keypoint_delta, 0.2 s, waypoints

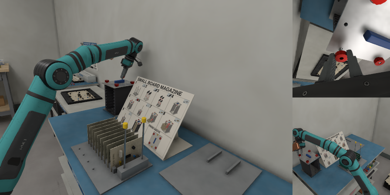R -154 232 1145, -36 93 7, -19 0 -98, 24. Base. Camera 463, 1 32 95, 100 -4 0

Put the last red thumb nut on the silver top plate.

R500507500498500491502500509
